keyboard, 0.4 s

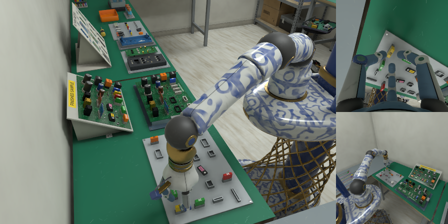R 21 637 417, 0 100 0, -29 0 96, 29, tips 0 -22 146, 19 11 147, -20 11 146. Base. Camera 697, -1 62 79, 100 2 0

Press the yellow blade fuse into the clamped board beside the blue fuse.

> f9
